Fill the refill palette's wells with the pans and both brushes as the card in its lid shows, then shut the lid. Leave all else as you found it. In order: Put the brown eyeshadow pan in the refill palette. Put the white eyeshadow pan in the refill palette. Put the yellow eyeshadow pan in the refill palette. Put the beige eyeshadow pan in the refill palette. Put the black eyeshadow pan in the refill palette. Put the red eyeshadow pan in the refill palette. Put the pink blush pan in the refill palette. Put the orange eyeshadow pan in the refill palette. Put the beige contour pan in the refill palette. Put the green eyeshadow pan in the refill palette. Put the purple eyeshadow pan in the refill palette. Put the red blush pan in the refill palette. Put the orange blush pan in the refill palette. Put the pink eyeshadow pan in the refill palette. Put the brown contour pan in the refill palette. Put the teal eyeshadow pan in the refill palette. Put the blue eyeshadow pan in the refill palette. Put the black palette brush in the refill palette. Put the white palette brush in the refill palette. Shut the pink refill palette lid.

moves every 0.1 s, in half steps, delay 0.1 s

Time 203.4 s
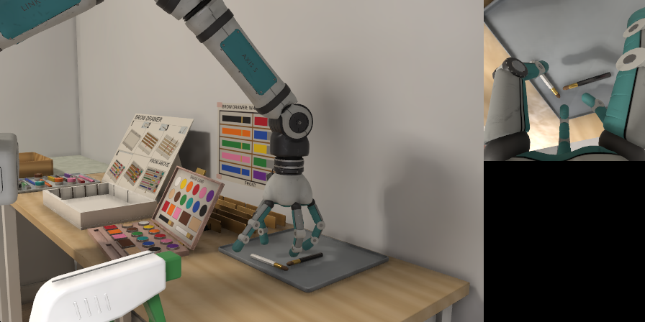C509 R525578468500600500576500435070t500449647i613464629m522531641r477532642l387463629e453447444

R513508495500522500500t500511493m494492494r506492493
R510510497500520498500t500511489m494491497r506492496
R510510497500520498500t500511489m496495499r506492499
R511508495500518500500t500511492m497495499r504495499
R507508495500512500500t500510496m497497500r503496500
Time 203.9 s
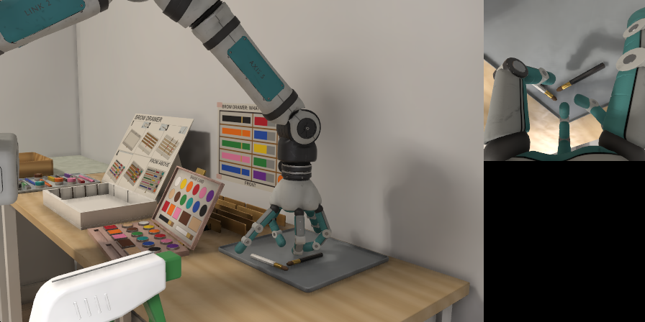C509 R529581467500600500560500420039t500467635i613464629m514520633r486520633l387463629e456450444

R504506496502508500500t500508499m498497500
R504506498502508500500t500506500
R504506498500506500500t500505500
Rt500502499r501499499
R498498498500502498500t500503498i496501504m498498499r502497498l504501504
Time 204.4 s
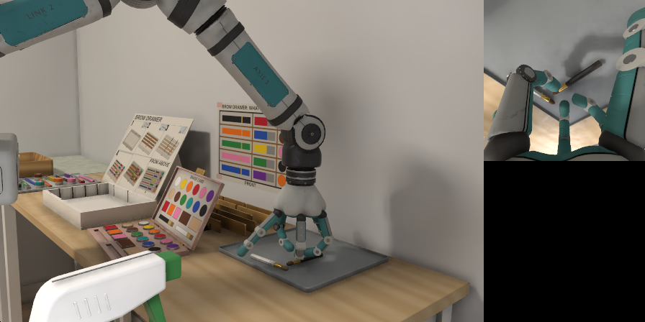C509 R531583467499600500554500416027t500478633i613464629m512517632r488517633l387463629e458453444

R498498498t500500499i501500500m500500501r500499500l501500500
R498498498500500500500t500502499i499500501m499499499r501498499l501500501
Rt500501501i501500499m501501500r499501500l499500499
Ri501499498r500501500l496499497
Rl497499497
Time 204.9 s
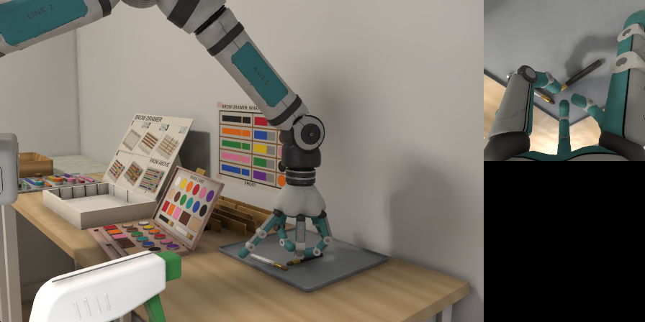C509 R531583467500600500553500415024t500480632i611464631m511516632r488516632l389464631e458453444

Ri503499497
Ri502500498
hold
Ri504499496
Ri502499498
R498500500
R498506500500494500500i502499498
R498512500500490500500i504499496
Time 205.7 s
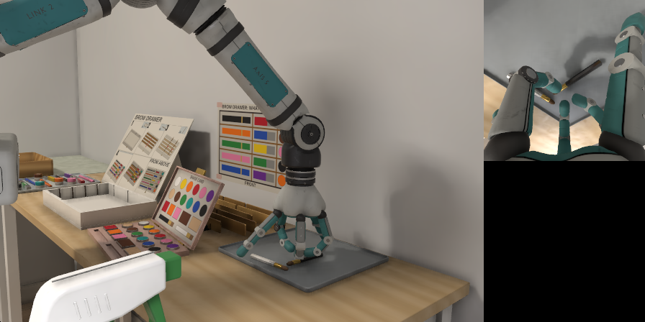C509 R531583467500600500553500415025t500480632i609465633m512517632r489516632l387463629e458453444

R498516498500492500500
R498518498t500501500m499499500r500499500
R500516498t500501499i503499497l501501501
R500510500t500502499i500500499m499499499r501499499l505502504
R500504500t500502500i503499497m499498500r501498500l500501500
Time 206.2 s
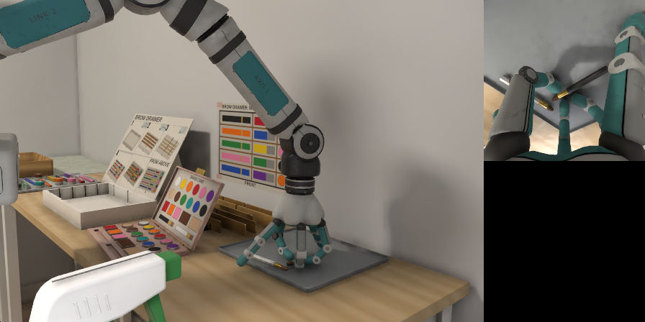C509 R531588467500600500558500418023t500480632i609465632m512516632r488516632l387463629e459456444

R498502498t500504501m498496501r502497501l499499499
Rt500504501m498497501r502497501
Rt500504501m497497501r502497501
Rt500505500m497496500r503496500
Rt500505500m497496500r503496500
